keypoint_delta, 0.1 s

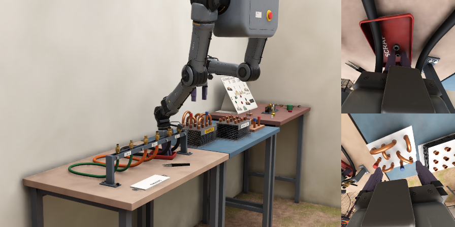R 168 338 2648, 0 100 0, 63 0 77, 94. L -11 572 2276, 12 99 -7, 51 0 86, 17. Base. Camera 592, 0 16 99, 100 -1 0

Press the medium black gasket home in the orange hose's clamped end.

R500500500 L500500500504500507496500493 B500500500
